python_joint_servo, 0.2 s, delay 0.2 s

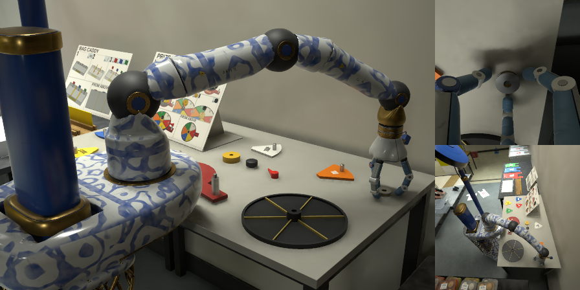R joints 29 71 -9 49 9 60 88, 592 -336 15, 0 0 -100, -56 -83 0, 54, tips 0 -35 147, 30 17 147, -30 18 147. Torso joints 577. Base. Camera -546 -812 576, 68 64 -35, 68 -73 -2
arm.servo_j([0.500, 1.235, -0.153, 0.858, 0.163, 1.055, 1.535])
arm.gripper.move(0.054)
arm.move_thumb(0.000, -0.035, 0.147)
arm.move_index(0.030, 0.017, 0.147)
arm.move_middle(-0.030, 0.018, 0.147)
torso.move(0.577)
base.move(0.000, 0.000, 0.000)

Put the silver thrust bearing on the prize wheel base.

arm.servo_j([0.500, 1.234, -0.153, 0.861, 0.163, 1.054, 1.535])
arm.gripper.move(0.043)
arm.move_thumb(0.000, -0.030, 0.147)
arm.move_index(0.025, 0.014, 0.147)
arm.move_middle(-0.026, 0.015, 0.147)
